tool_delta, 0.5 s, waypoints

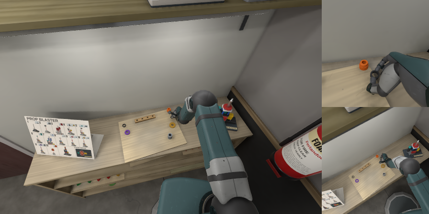R 95 899 646, -44 87 24, 47 0 88, 12, tips 18 28 106, 17 65 108, 6 44 65. Base. Head 11 51. Camera 927, 0 78 63, 100 0 0

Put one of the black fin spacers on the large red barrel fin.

R467533389492500515499t499501499i501497498m500500502 B500500500
